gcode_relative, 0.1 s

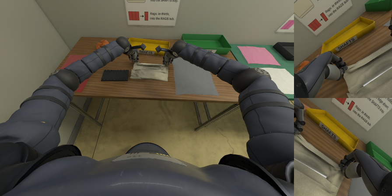R 710 -96 885, 6 9 -99, 100 5 7, 0, tips 17 51 120, 23 55 125, 4 53 125, -12 49 121, -28 51 109. L 725 116 886, 6 -9 -99, -100 7 -6, 0, tips 15 -52 119, 24 -52 124, 5 -53 124, -13 -50 122, -28 -52 109. Base. Head 3 58. Camera 119 4 1353, 53 3 -85, 5 -100 0

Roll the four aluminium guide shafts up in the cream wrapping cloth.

T1 G91 G1 X-0.6 Y-0.1 Z3.9 A0.0 B0.0 C0.0 S0.6
T2 G91 G1 X-2.7 Y-0.1 Z3.8
